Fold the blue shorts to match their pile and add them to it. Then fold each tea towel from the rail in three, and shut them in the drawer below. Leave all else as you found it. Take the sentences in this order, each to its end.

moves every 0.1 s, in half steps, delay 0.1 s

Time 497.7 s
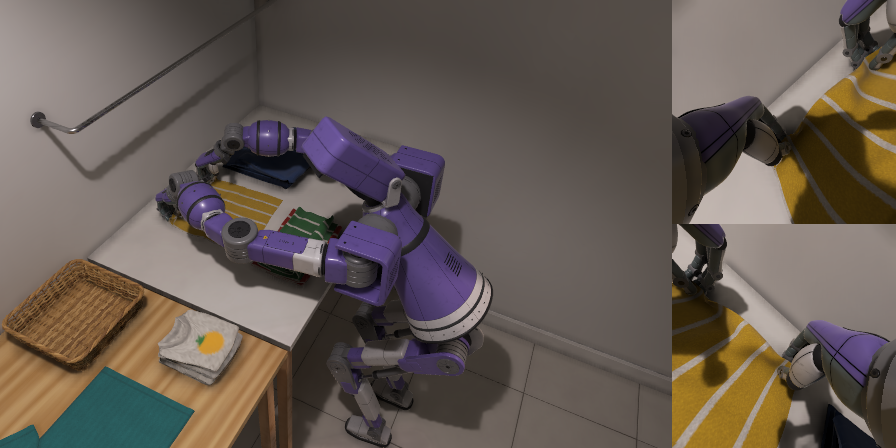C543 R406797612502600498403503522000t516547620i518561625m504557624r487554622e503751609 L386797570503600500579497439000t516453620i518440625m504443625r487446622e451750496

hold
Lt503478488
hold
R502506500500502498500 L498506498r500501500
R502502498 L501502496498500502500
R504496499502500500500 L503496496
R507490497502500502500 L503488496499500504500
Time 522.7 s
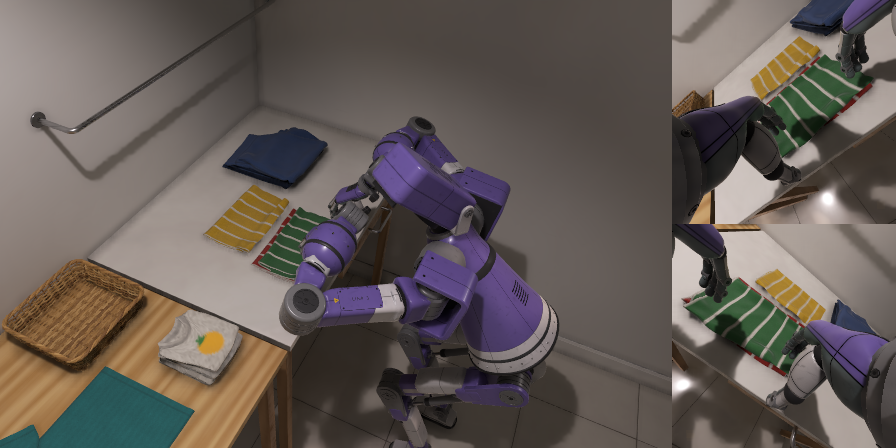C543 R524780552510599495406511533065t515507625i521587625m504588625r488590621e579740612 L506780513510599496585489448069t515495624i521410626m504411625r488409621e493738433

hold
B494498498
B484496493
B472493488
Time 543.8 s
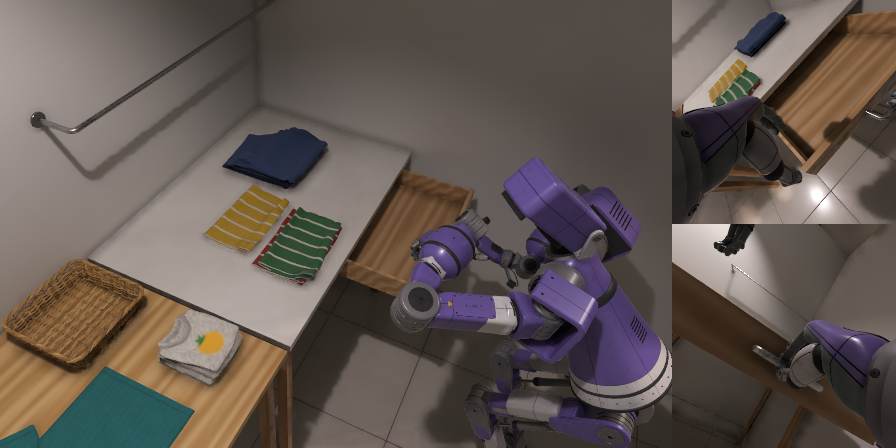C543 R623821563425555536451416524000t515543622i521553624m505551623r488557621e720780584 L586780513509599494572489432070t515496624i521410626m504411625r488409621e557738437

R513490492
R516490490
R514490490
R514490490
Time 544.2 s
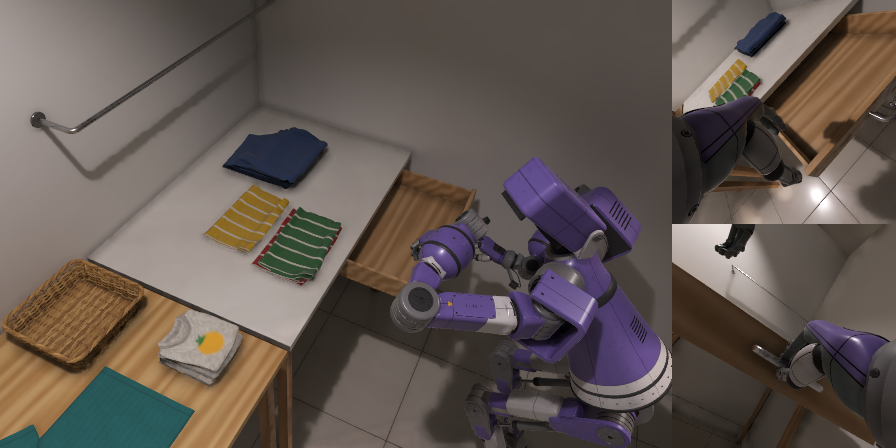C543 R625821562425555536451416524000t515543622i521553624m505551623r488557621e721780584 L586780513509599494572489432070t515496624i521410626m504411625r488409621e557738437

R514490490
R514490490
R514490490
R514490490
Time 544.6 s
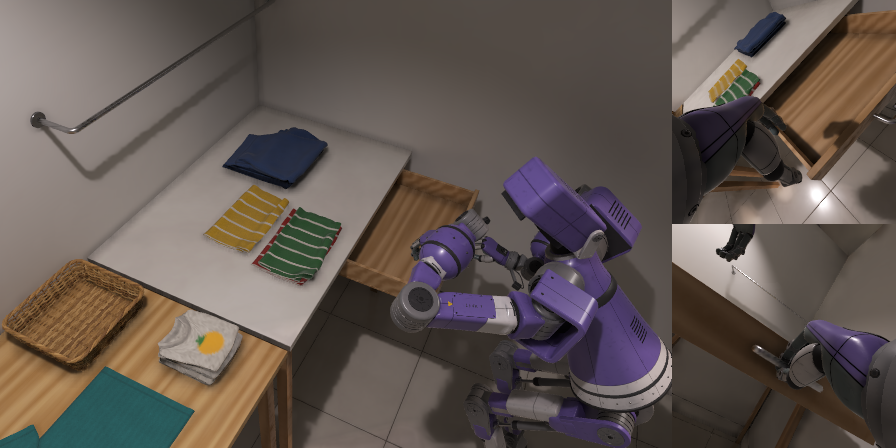C543 R627821560425555536451416524000t515543622i521553624m505551623r488557621e723779583 L586780513509599494572489432070t515496624i521410626m504411625r488409621e557738437

R514490490
R514490490
R514490490t505530484
R514490490
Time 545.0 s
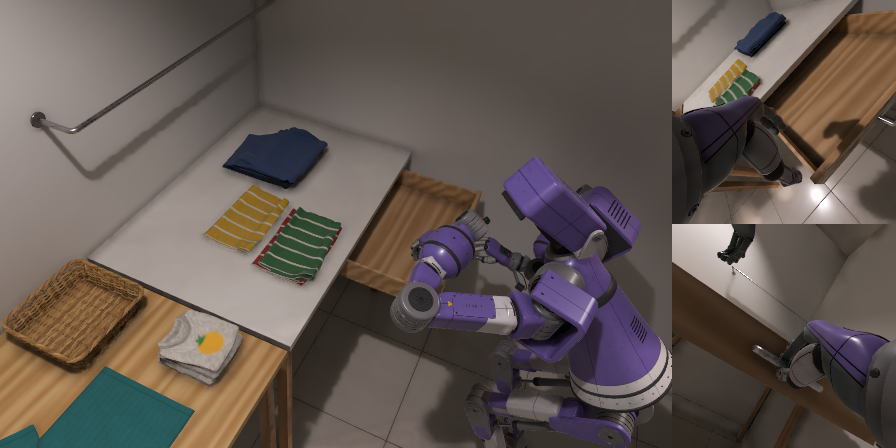C543 R630821559425555536451416524000t515544622i521553624m505551623r488557621e724779583 L586780513509599494572489432070t515496624i521410626m504411625r488409621e557738437

R511490492
hold
hold
R500500498500500500500
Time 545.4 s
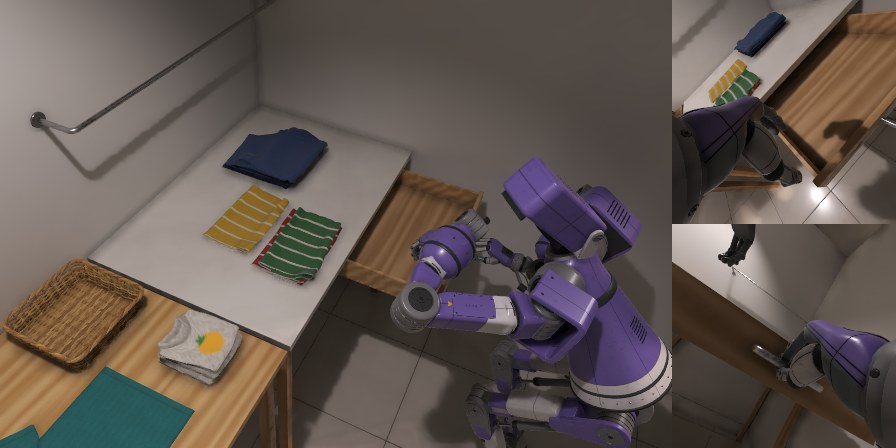C543 R631821559425555536451416524000t515544622i521553624m505551623r488557621e725778583 L586780513509599494572489432070t515496624i521410626m504411625r488409621e557738437

hold
R502496498
Ri498481491m500495497r500497499
hold
R500500500
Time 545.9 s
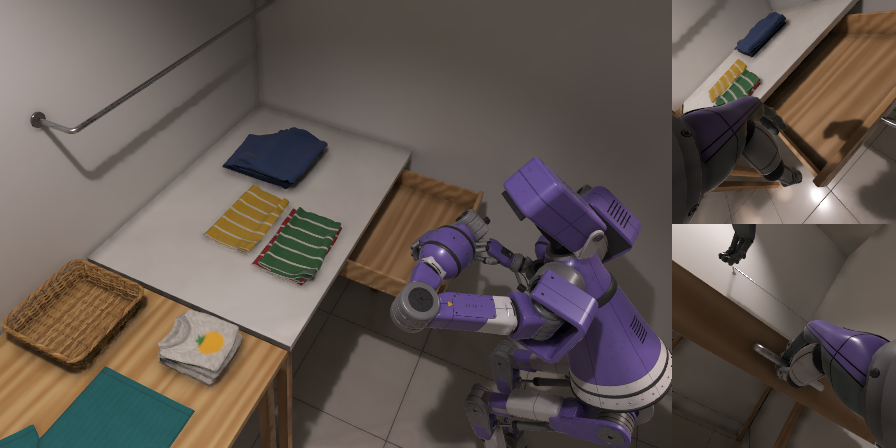C543 R630822559425555536450417524000t515546622i522553624m504551623r488556621e725779583 L586780513509599494572489432070t515496624i521410626m504411625r488409621e557738437

hold
Rt505527484r500497499
Ri498481491
R500500500t504526484
Rt504525484
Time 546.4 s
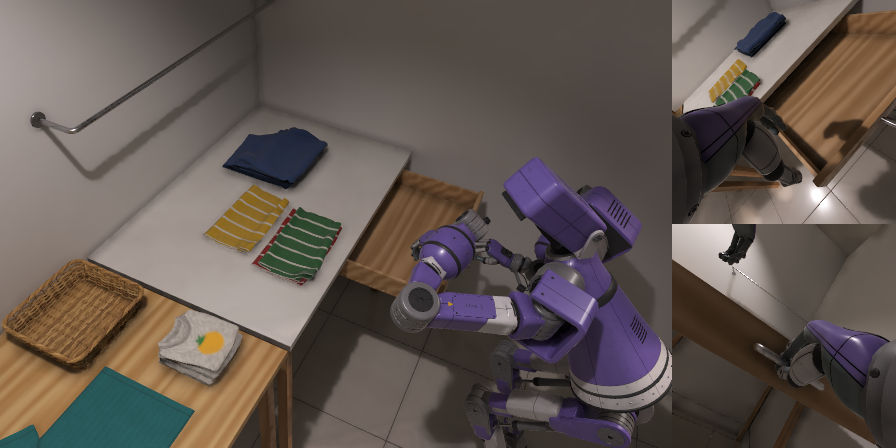C543 R630822559425555536450416524000t514547621i520554625m504551623r487555621e724779583 L586780513509599494572489432070t515496624i521410626m504411625r488409621e557738437

Ri501481491
Rt505524485i502482491
R502496500t503517489i503486494m500497499r500499500
R504490499t500504496i504497499m499500500
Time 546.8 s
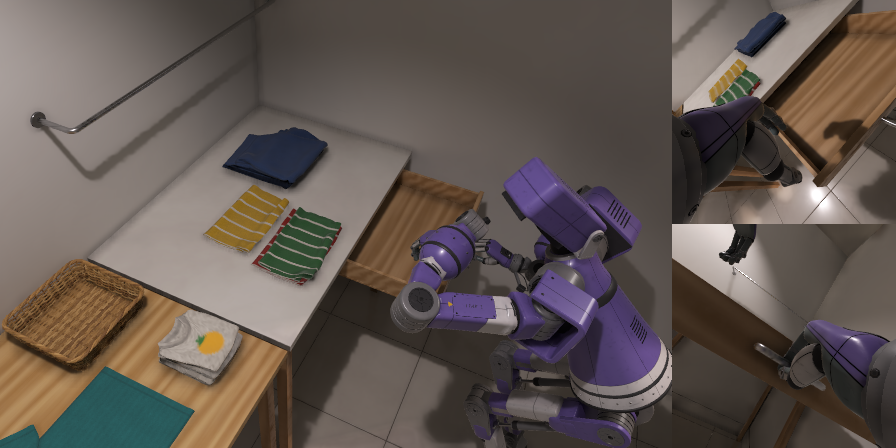C543 R630822559425555536450416524000t513547621i516554624m504551623r487554620e724779583 L586780513509599494572489432070t515496624i521410626m504411625r488409621e557738437

R507484497502500502500t499496499i502505502m499502501r500501500
R507484495t498496499i499507502m499503501r500502500
Ri499505502
Rt500502499i499502500m500502500r500501500
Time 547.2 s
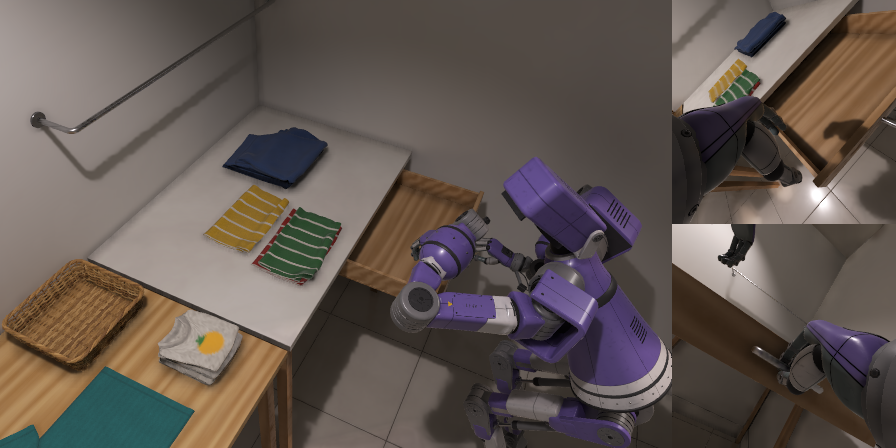C543 R631820559424554536451416523004t512537621i520558626m503553624r487556621e725778583 L586780513509599494572489432070t515496624i521410626m504411625r488409621e557738437

Rt501501499i498503499m501505499r500505500
Rt502498501i500504499m501508500r500506500
Rt502496503i501504500m501507502
Rt503496503i502502500
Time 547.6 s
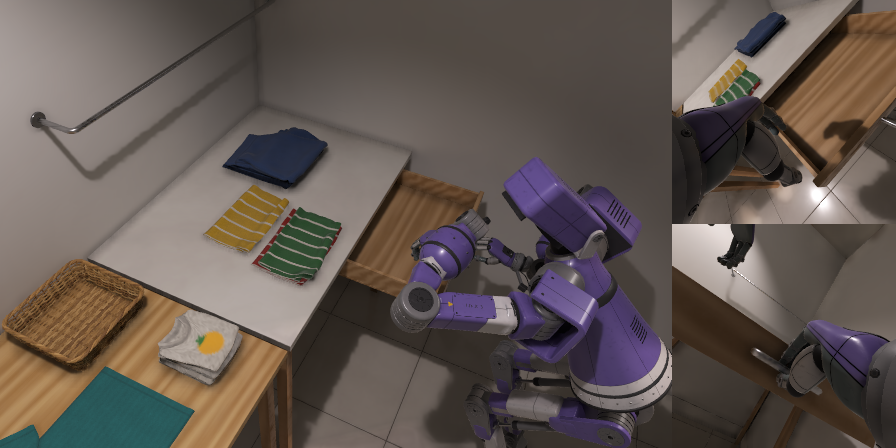C543 R631820558424554536451416523011t513535622i519562625m504560624r487561621e725778583 L586780513509599494572489432070t515496624i521410626m504411625r488409621e557738437

R500500500t502493502i501504500m500505501r500504500
Rt500494500i501504500r500504500
hold
hold
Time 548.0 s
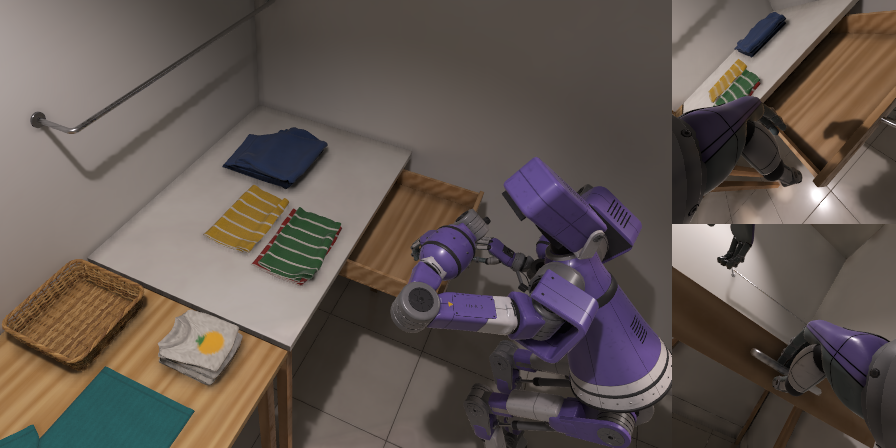C543 R631820558424554536451416523022t515528624i521566626m504565625r487565621e725778583 L586780513509599494572489432070t515496624i521410626m504411625r488409621e557738437

Rt500498500i500502499m500503500r500503500
R500498500t500497501i500503500m500505500r500505500
Ri500503500
hold
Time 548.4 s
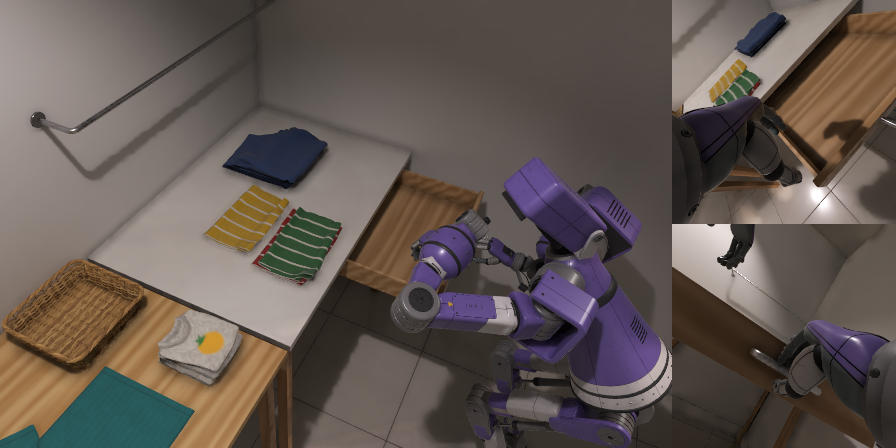C543 R631820558424554536451416523030t515525624i521569625m504569625r487570621e725778583 L586780513509599494572489432070t515496624i521410626m504411625r488409621e557738437

Rt500498500i500502500m500502500r500502500
Rt500495500i500504500m500504500r500504500
Ri500504500
hold
hold
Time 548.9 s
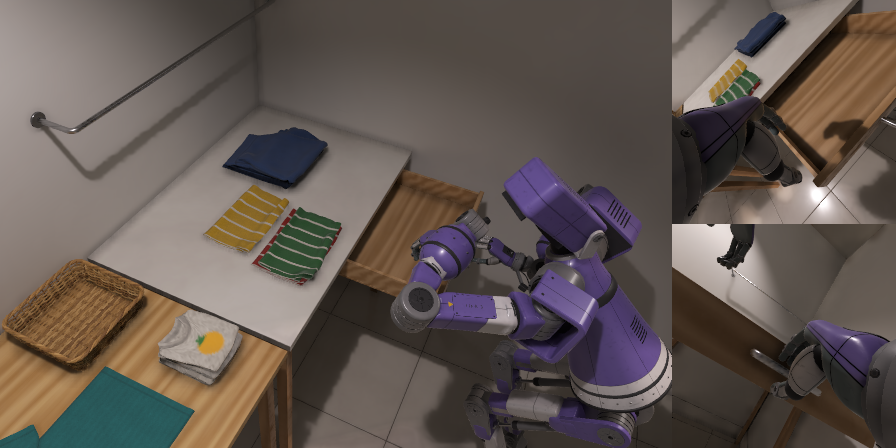C543 R631820558424554536451416523040t514519625i521574625m504575625r487575621e725778583 L586780513509599494572489432070t515496624i521410626m504411625r488409621e557738437

hold
R500498498
R509492495502500502500
R517488493503498505500
R522486489503498507500
R520484491503500509500
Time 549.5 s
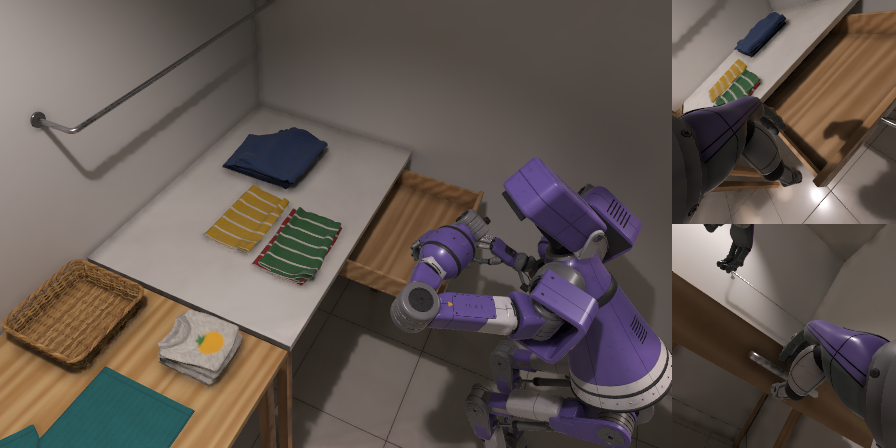C543 R633818557423552537453414522040t514519625i521574625m504575625r487575621e727777582 L586780513509599494572489432070t515496624i521410626m504411625r488409621e557738437

R511476496506500513500
R500468500507500517500
R496464501509500520500
R496464501509500520500
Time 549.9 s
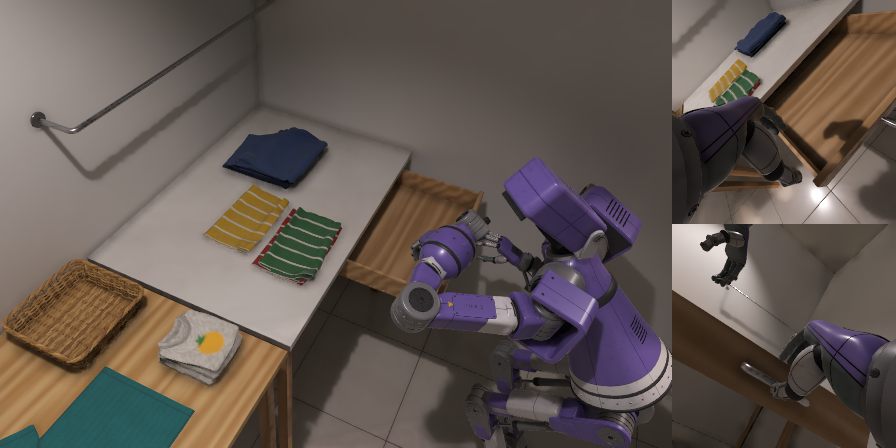C543 R635812557418542539462409518041t514519625i521574625m504575625r487575621e728777582 L586780513509599494572489432070t515496624i521410626m504411625r488409621e557738437

R495464503509500520500
R493464503509500520500i500501500m500501500r500501500 L498500500m500499500
R487462504508500515500 L486500502
R481464507506500511500t501499500i500501500r500501500 L473500506t500501500i500499500
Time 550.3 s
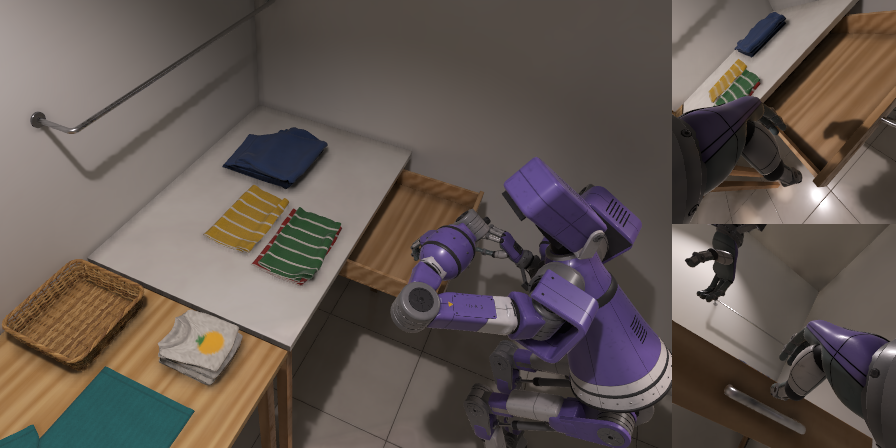C543 R633803557413527541475404512041t514519625i521575625m504575625r487575621e727777582 L586780513509599494572489432070t515496624i521410626m504410625r488409621e557738436

R478462509505500509500i500501500 L467502507
R480462509505500509500t500498500i500502500m500501500r500502500 L467502507500498500500t500501500m500499500r500499500
R480462509505500509500i500501500 L469500505
R476464508503500507500t500498500i500502500m500502500r500502500e484494510 L469500505t500501500i500499500m500499500
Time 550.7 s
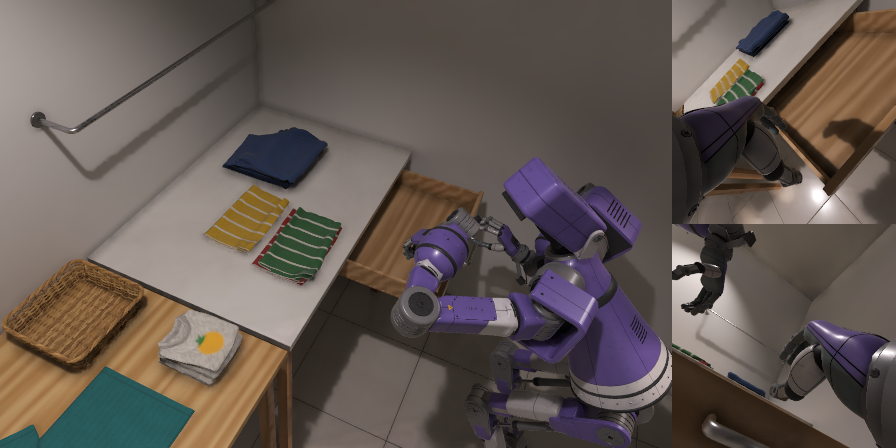C543 R629795559411520542482402508044t515518625i521576625m504576625r487577621e725777584 L579780514509599494573489432072t515497624i521410626m504410625r488409621e557739434

R466472509498500498500t500498500 L467502507
R456482509494500489500t500498500i500502500m500502500r500502500 L467502507t500501500m500499500r500499500
R452486511492500485500t500498500m500502500 L467500505500498500500t500501500
R450484510493500483500t500498500i500502500m500502500r500502500 L467500505t500502500i500499500m500499500r500499500
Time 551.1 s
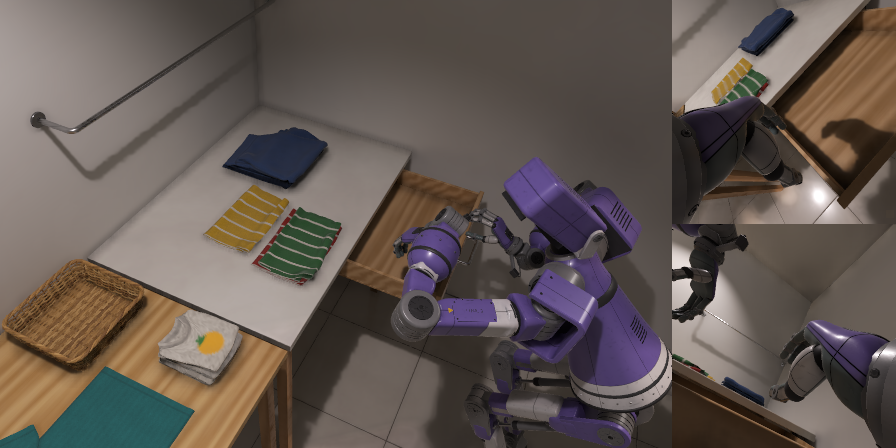C543 R621790561412524542478403510048t515515625i521578625m504578625r487579621e721776586 L572780516509599494573489433073t515497624i521409626m504409625r488408621e557741432

R450484510493500483500t500498500i500502500m501502500r500502500 L469500507
R450486510493500483500t500498500i500502500 L469502507i500499500m500499500r500499500
R450488510493500483500t500498500i500502500m500502500r500502500 L467502505
R448488512491500482500t500498500i500502500m500502500 L467500505500498498500t500501500i500499500m500499500r500499500
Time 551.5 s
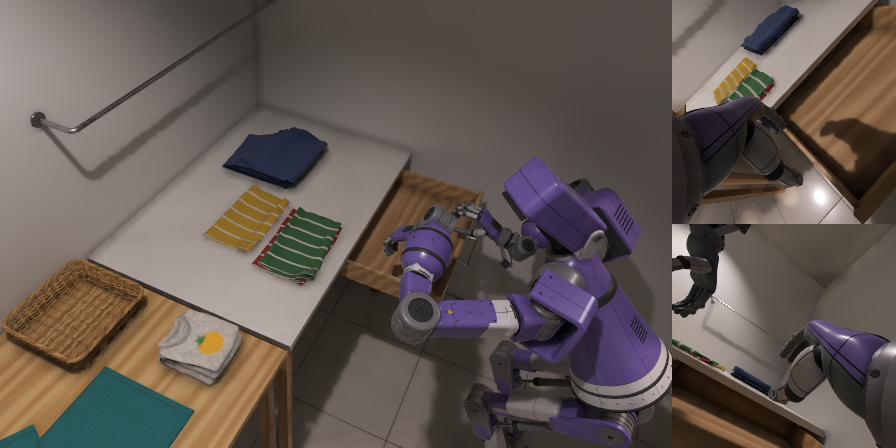C543 R610787563416537540466407515052t515513625i521580625m504580625r487581621e715776588 L565780517509599493573489433076t515499624i521408626m504408625r488407621e557742431

R446488510491500480500t500497500i500503500m500503500r501503500e455494515 L467500507e500496500
R444488507489500478500e449492516 L467500507t500501500i500498500m500499500r500499500
R447488504488500476500t500497500i500503500m500503500r500503500e445490514 L469500505
R447488504488500476500t500497500e441488513 L469500507t500501500m500498500r500499500
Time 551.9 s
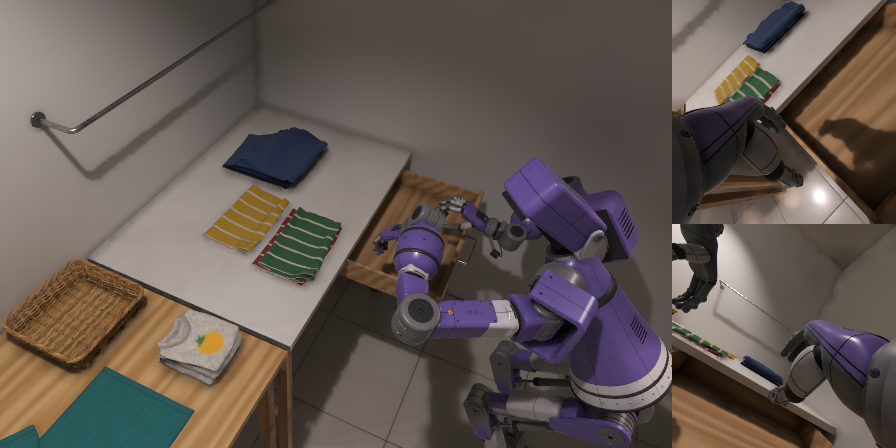C543 R599785565423552536453414522058t515510625i521583625m504583625r488584621e705775591 L558780518511599494574488434078t515500624i521406626m504407625r488406621e557741431

R444490505490500476500i500502500m500503500r500503500e439484513 L467502507r500499500
R442492507490500476500t500497500i500503500m500503500r500503500 L467502507500498500500t500501500r500498500
R444490505488500476500 L467500505r500499500
R444490505488500476500t500497500i500503500m500503500r500503500 L467500505t500501500i500499500r500499500
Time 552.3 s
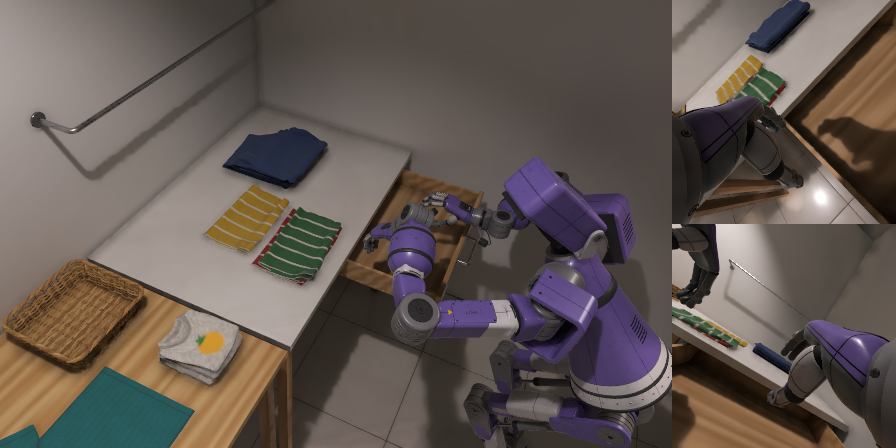C543 R587784566433567531439426528065t515507625i521587625m504587625r488587621e692771593 L551781520511599494574488434080t515501624i521406626m504405625r488405622e557742432

R443490505490500476500 L467500507
R443490505490500476500t500497500i500503500m500503500r500503500 L469500507500498500500t500501500i500499499m500499500r500499500
R447492502488500476500e438466498 L469502507
R454494497488500476500t500497500i500503500m500502500r500502500 L469502505t500501500i500499500m500498500r500499500
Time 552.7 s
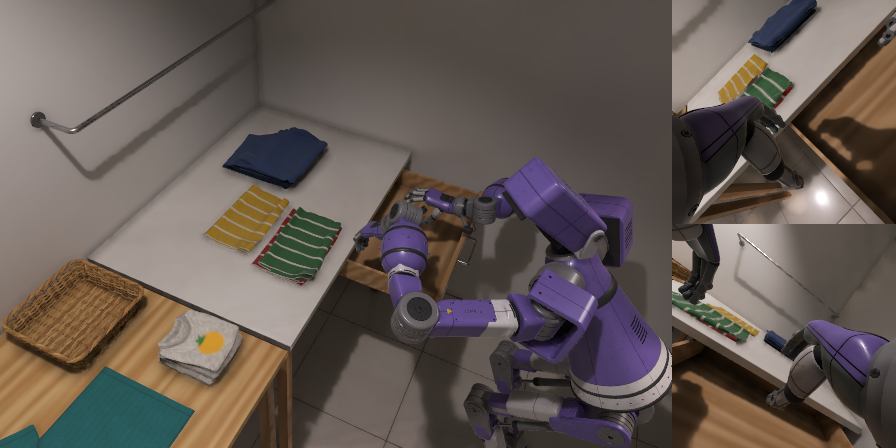C543 R576782567446581525427441534071t515504625i521590625m504590625r487590621e678766593 L544781521511599493575487435082t515502624i521405625m504405625r488404622e557742433

R454494495490498476500 L467500505
R454496495489498478500t501497500i500502500m500502500r500502500 L467500505i500499500r500499500
R452496495489500478500m500502500 L467500507498498500500
R452496495488500476500t500497500i500502500m500503500r500503500 L467502507t500501500i500499500r500499500
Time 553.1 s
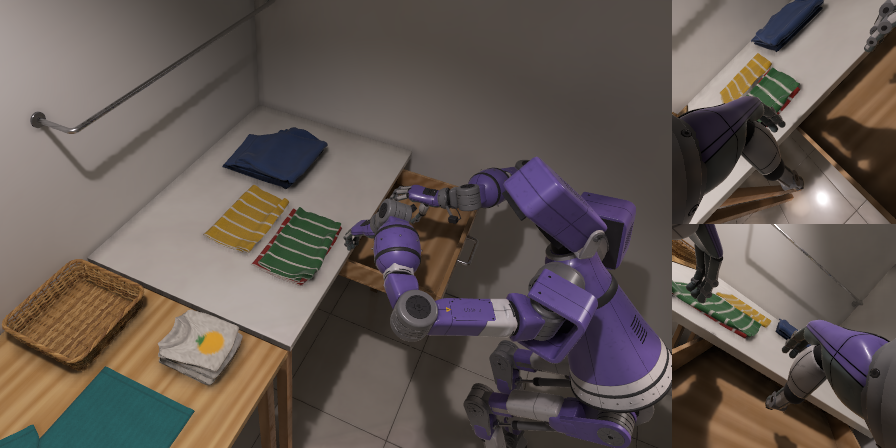C543 R567782566459589519419455537075t515502625i521592626m504592625r487592621e669761592 L538781522511599493575487435084t515503624i521404626m503403625r488403622e556743435

R452496495488498476500 L467502507
R452494495489498478500t500498500i500502500m500503500r500503500 L467500507i500499500m501499500r500499500
R452496495489498478500 L467500507r500499500
R452496495489500478500t500498500i500503500m500502500r500502500 L469500505t500501500i500499500m500498500r500499500
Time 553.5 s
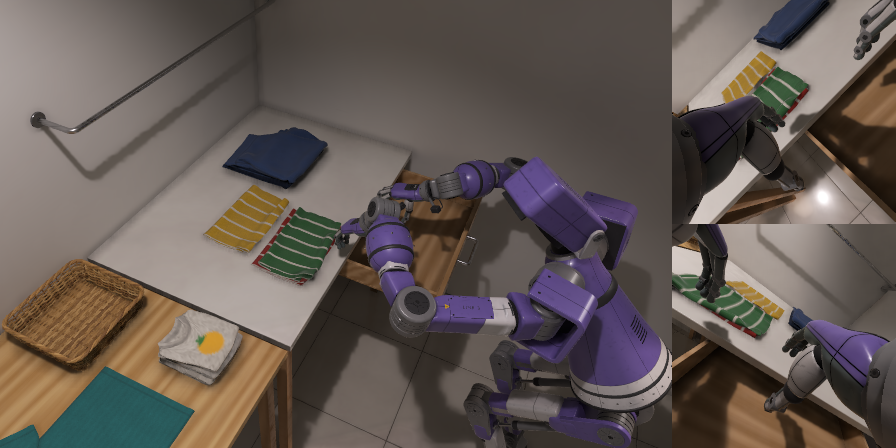C543 R557781564478597509411476540081t515498625i521595626m504595625r487596621e653755585 L530781524512599493575486436086t515504624i521403625m504403625r488402622e556743439

R452496495489500478500 L469502505500498500500m500499500r500499500
R452496495489498478500t500498500i499502500m500502500r500502500e440470458 L467500505i500499500m500499500r500499500
R452496495489498478500e441468452 L467500507r500499500e498494514
R452498495489500478500t500498500i500502500m500503500r500503500 L469500507t500501500m500499500r500499500
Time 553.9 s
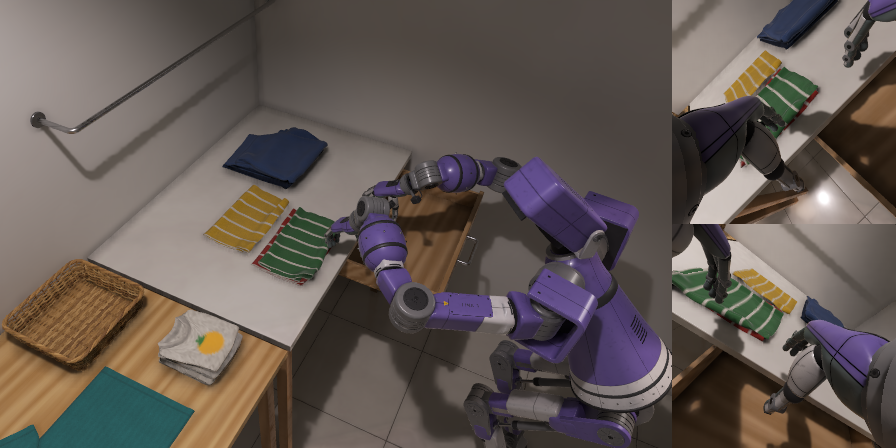C543 R547781563495600501408495540086t515496625i521598626m504597625r487598621e640749576 L523781525512599493576486436088t515505624i521401625m504402625r488401622e556743442

R452498497489500478500m500502500 L469500507
R456498497491500478500 L469502505500498500500
R472498498494500487500 L479502503
hold
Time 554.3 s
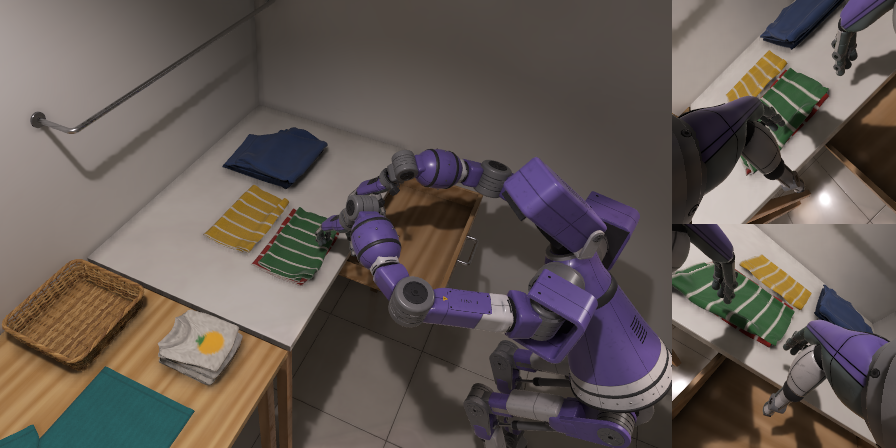C543 R539780561510599494409512539090t515494625i521599625m504599625r487600621e630745565 L517781526512599493576486437090t514506624i521401625m504401625r488401622e556743445

hold
hold
B501500501
B510500510
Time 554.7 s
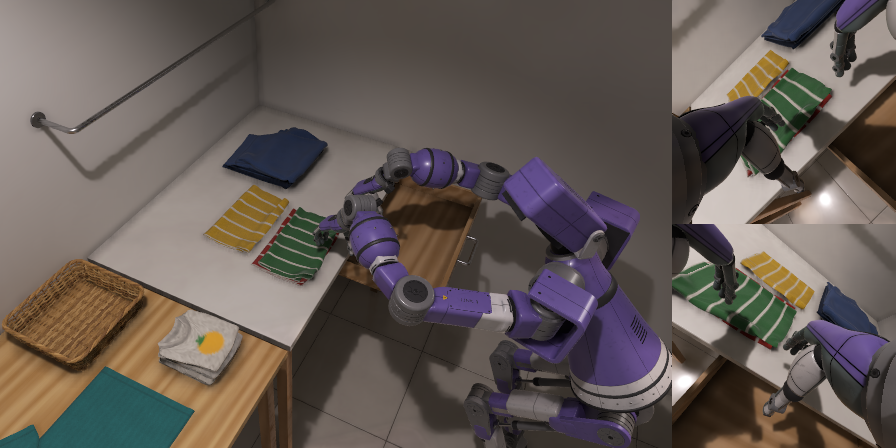C543 R538780561511599493409513539090t515494625i521599625m504599625r487600621e628744563 L516781526512599493576486437090t514506624i521401625m504401625r488401622e556743445

B524501525
B536502537
B539503539
B530502529
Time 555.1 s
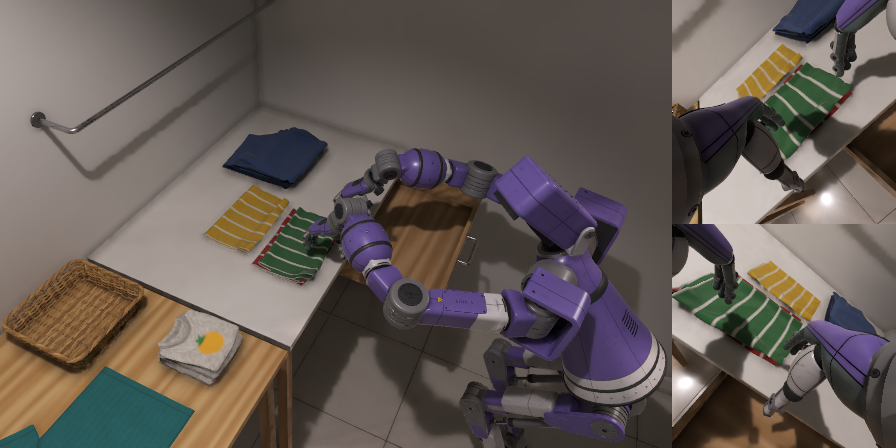C543 R522780556512599494406513532090t515494625i521599626m504599625r487600621e609744564 L503781519512599494581486443090t514506624i521401625m504401625r488401622e548743441

B513500513
hold
hold
hold
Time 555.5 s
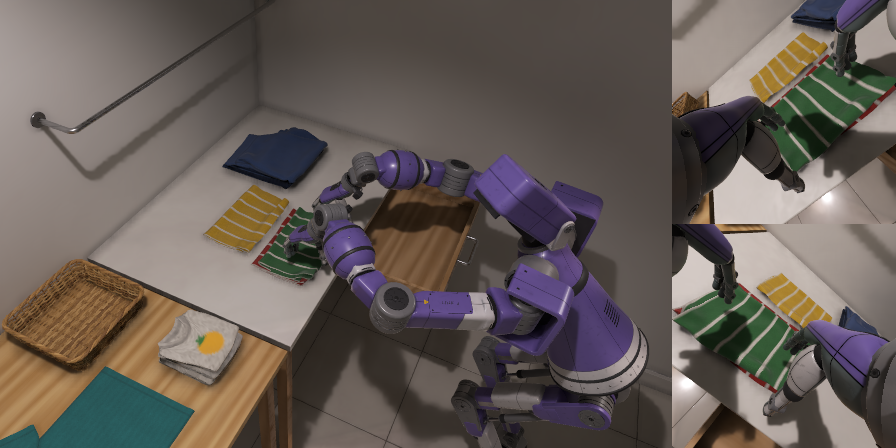C543 R514780553512599494405513529090t515494625i521599626m504599625r487600621e604744565 L497781516513599494583486446090t514506624i521401625m504401625r488401622e546743440

R496504499
hold
hold
hold
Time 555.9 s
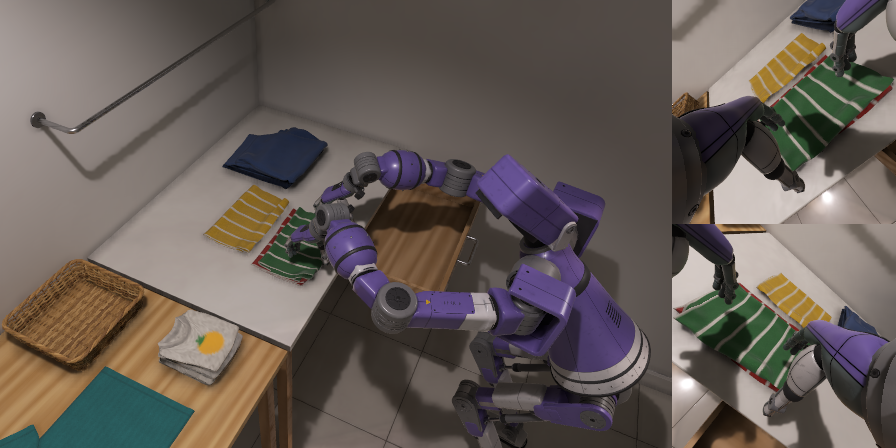C543 R514780553512599494405513529090t515494625i521599626m504599625r487600621e604744565 L497781516513599494583486446090t514506624i521401625m504401625r488401622e546743440

hold
R500506500 L500506500
R502512502 L500512500
R502522502 L502518502
R500526502 L502522502
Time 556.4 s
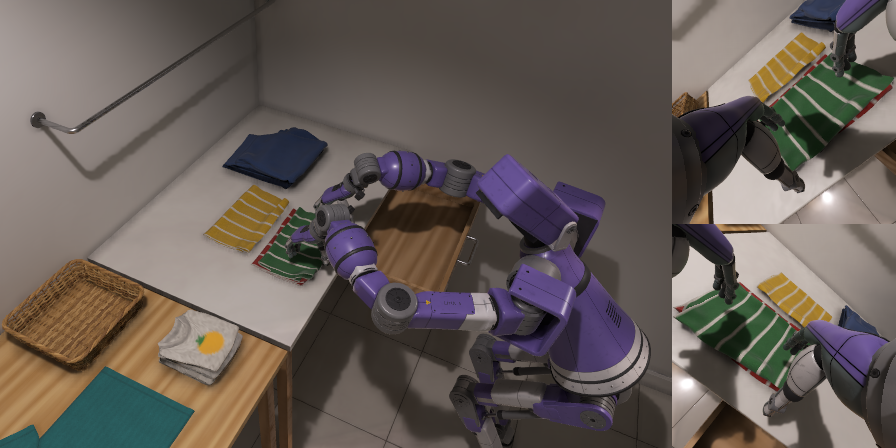C543 R515782553512599494405513529090t515494625i521599626m504599625r487600621e604746565 L497783516513599494583486446090t514506624i521401625m504401625r488401622e546744439

R499530504 L502526502
R501530504 L502528502
R502530502 L502526502
R502528502 L500526502
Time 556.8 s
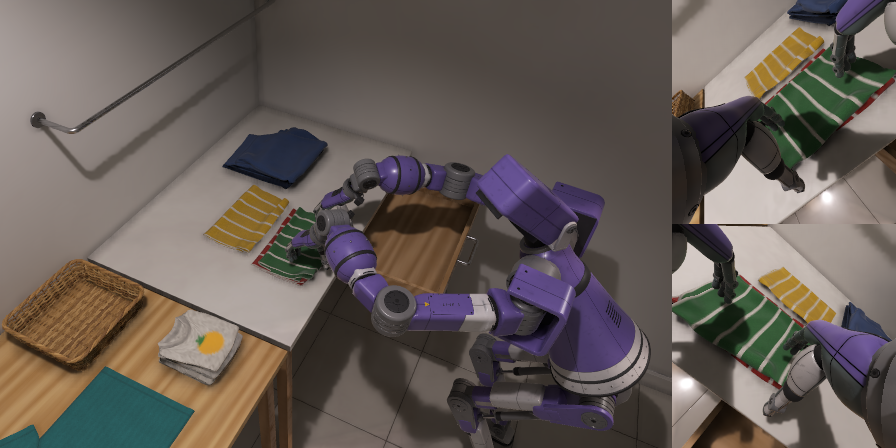C543 R515788554512599494405513529090t515494625i521599626m504599625r487600621e605749566 L497788516513599494583486446090t514506624i521401625m504401625r488401622e546746439

R500522502 L500522502
R500518502500502498500 L502516502
L502508500500502500500
R500502498500500500500
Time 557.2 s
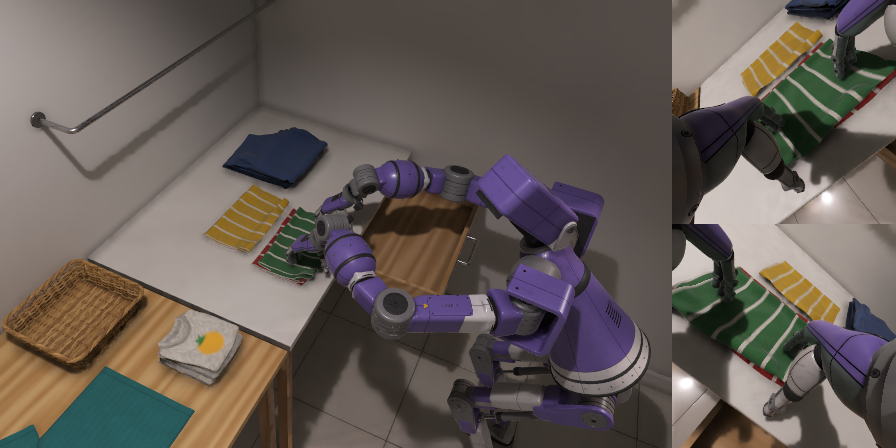C543 R515793554513599494405514529090t515494625i521599626m504599625r487600621e605751566 L497792517513599494583486446090t514506624i521401625m504401625r488401622e546748439

hold
hold
hold
hold
R502500500
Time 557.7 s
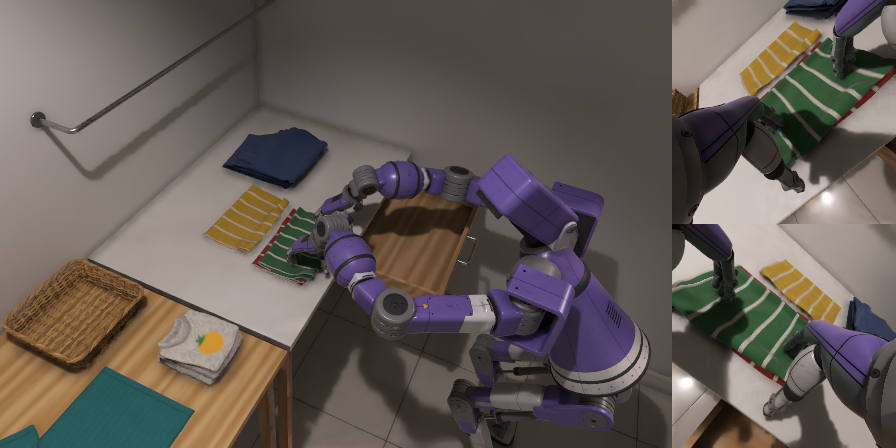C543 R515793554512599494405514529090t515494625i521599626m504599625r487600621e605751566 L497793517513599494583486445090t514506624i521401625m504401625r488401622e546748439

hold
hold
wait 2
R500502500 L500502500
R500504500 L500504500
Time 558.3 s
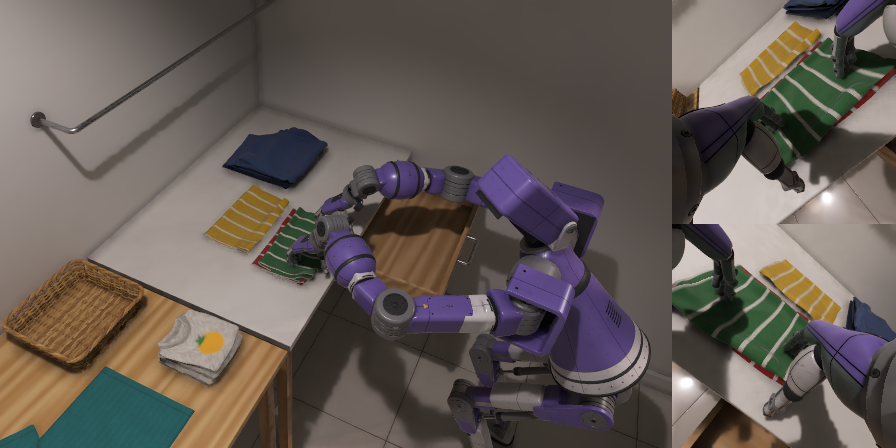C543 R515793554512599494405514529090t515494625i521599626m504599625r487600621e605752567 L497793517513599494583486445090t514506624i521401625m504401625r488401622e546748439

R500504500 L500506500
R502504500
R502504498 L500504500
R500504500 L502504500
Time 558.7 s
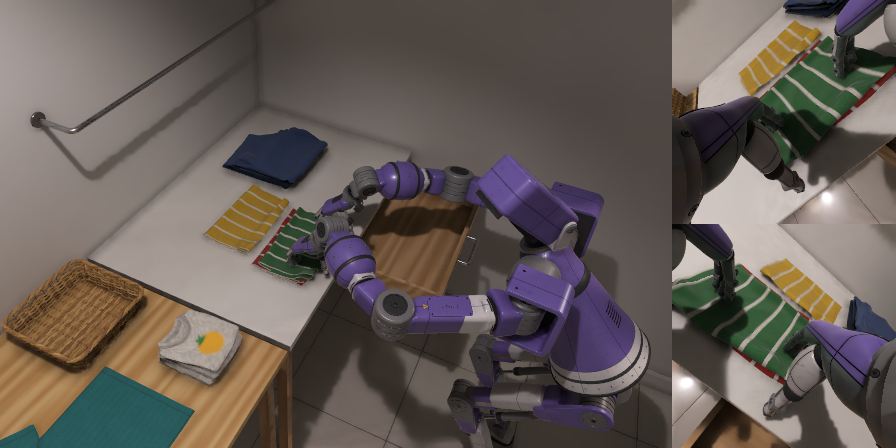C543 R515794554512599494405514529090t515494625i521599626m504599625r487600621e605752567 L497793517513599494583486445090t514506624i521401625m504401625r488401622e546749439

R500506500 L502506500
L500504500
R500504500 L500504500
R500506500 L500506500
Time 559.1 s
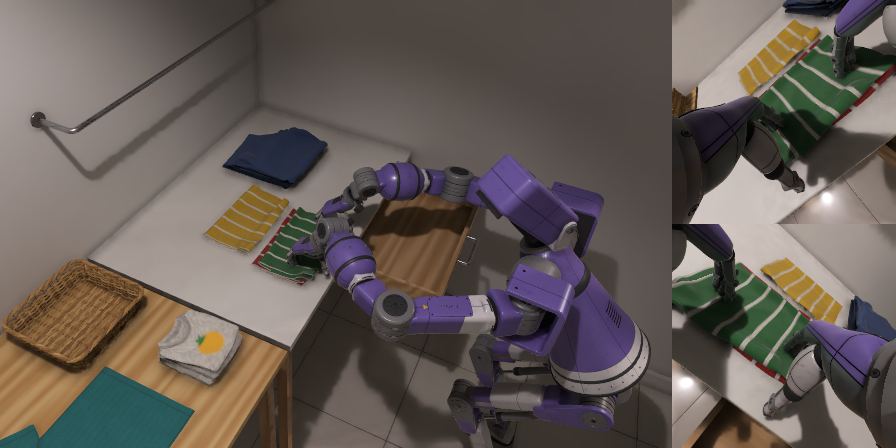C543 R515794554512599494405514529090t515494625i521599626m504599625r487600621e605753567 L498794517513599494583486445090t514506624i521401625m504401625r488401622e546749439

L500506500
R502506502 L502506500
R505506505 L503506505
R507504509 L507504509
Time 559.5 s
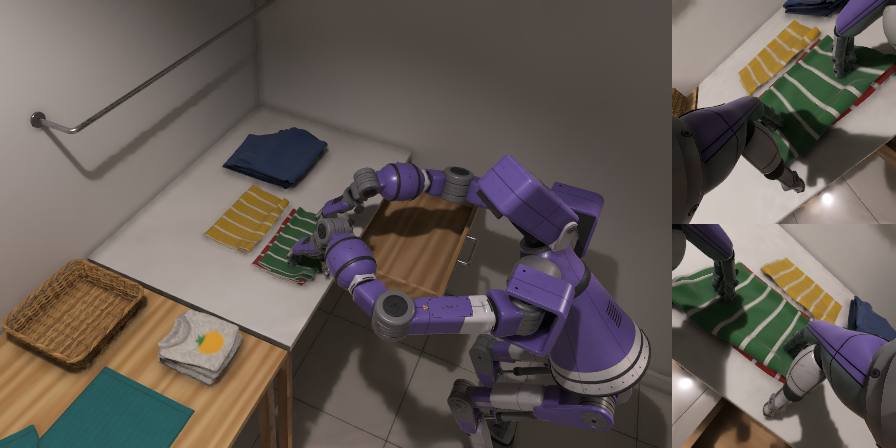C543 R515795554512599494405513529090t515494625i521599626m504600625r487600621e605753567 L498795517512599495583487446090t514506624i521401625m504400625r488401622e546749439

R510504514 L510504514
R513506518 L513504518
R515506523 L517504523
R516504527m499499501 L518504527
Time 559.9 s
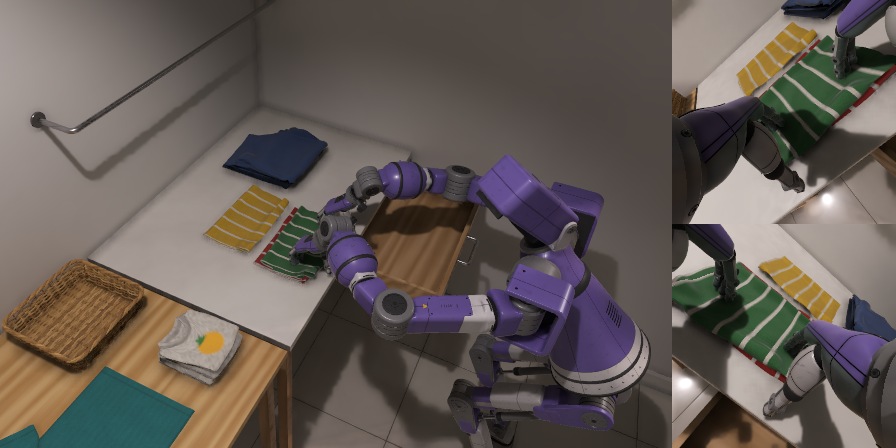C543 R518795557511599494405513529090t515494625i521599626m505600625r487600621e608754571 L500795520512599494583487446090t514506624i521401625m503401625r488401622e546749441

R518504527 L518504527
R518506527m499498501 L516504525
R518506527 L518504525
R518504527 L518504527
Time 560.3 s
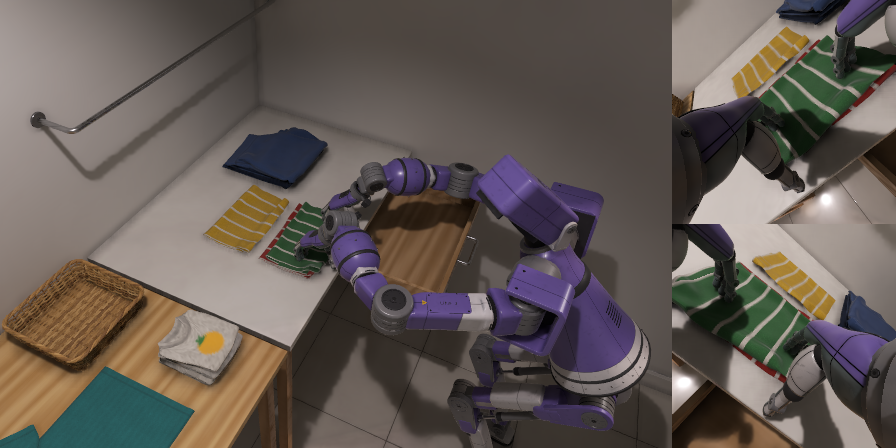C543 R521795562511599494405512529090t515494625i521599626m505600625r487600621e611755576 L503795525512599494583487446090t514506624i521401625m503401625r488401622e545749444

R518504527 L518504527m501500500
R518506525 L518504525m502500501
R518506527m499499500 L518504525
R518504527 L518504525
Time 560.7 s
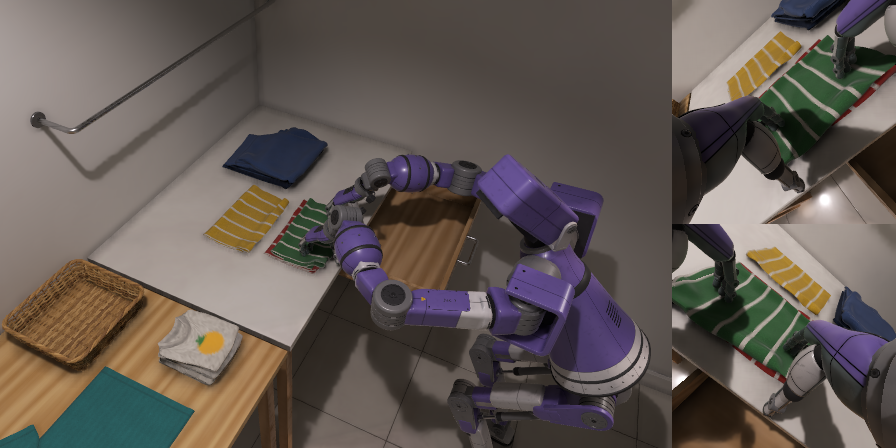C543 R525795567511599494405513529090t515494625i521599626m504599625r487600621e615756580 L507795530512599494583487446090t514506624i521401625m504401625r488401622e546750448

R518504527m498499500 L518506527
R516504525 L518506527m501499500
R516504527m499500500 L518504527
R514504525 L517504523
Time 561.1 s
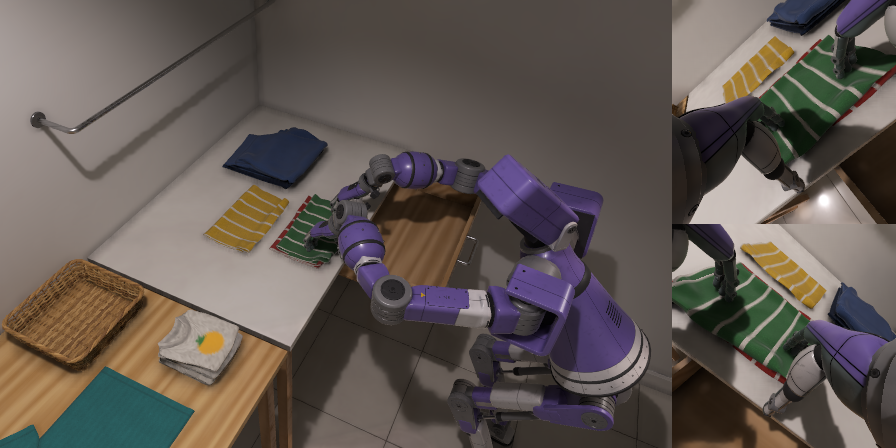C543 R528795572512599494405513529090t515494625i521599626m503598625r487600621e618756583 L510795535512599494583487446090t514506624i521401625m504401625r488401622e546750451

R513504520 L513504518
R508504511 L508504511
Lm500500501
Rm500500501 L502504502
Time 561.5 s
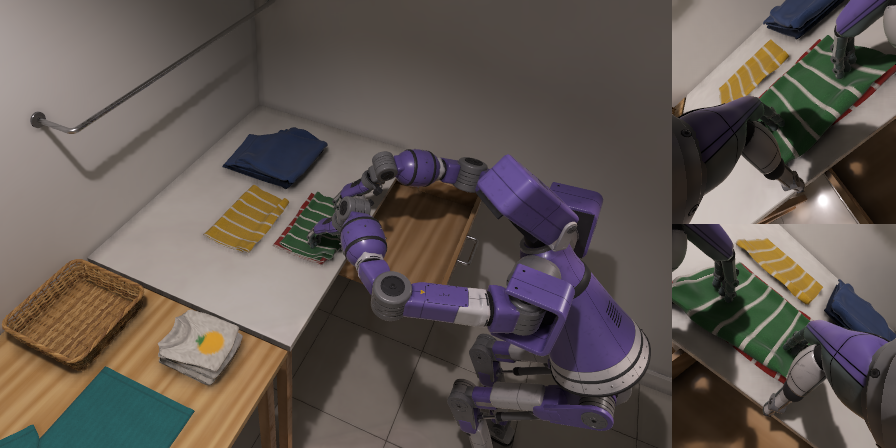C543 R530795575512599494405513529090t515494625i521599626m504599625r487600621e620757585 L512794538512599494583487446090t514506624i521401625m504400626r488401622e546750454

hold
R502506502 Lm501500500
R501506504 L502506502
R503506507 L503506505m500500499
R507506509m499500500 L505504509
R508506513 L508504513
